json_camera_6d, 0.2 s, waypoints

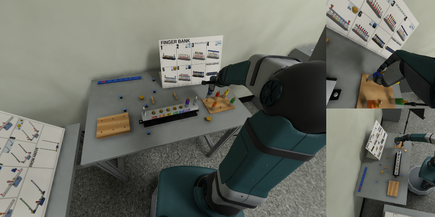R 274 -100 743, 0 61 80, 21 -78 59, 6, tips 15 30 124, 16 60 126, 7 44 66. Base. Head 5 53. Camera 1424, 0 -61 -79
{"arm": {"position": [0.274, -0.100, 0.743], "rotation": [-0.978, -0.166, 0.128, 0.210, -0.778, 0.593], "gripper": 0.006, "thumb": [0.015, 0.030, 0.124], "index": [0.016, 0.060, 0.126], "middle": [0.007, 0.044, 0.066]}, "base": [0.000, 0.000, 0.000], "head": [0.079, 0.919]}

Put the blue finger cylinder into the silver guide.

{"arm": {"position": [0.207, -0.123, 0.691], "rotation": [-0.996, -0.067, 0.053, 0.085, -0.797, 0.598], "gripper": 0.000, "thumb": [0.017, 0.043, 0.120], "index": [0.018, 0.048, 0.122], "middle": [0.007, 0.045, 0.063]}, "base": [0.000, 0.000, 0.000], "head": [0.079, 0.919]}
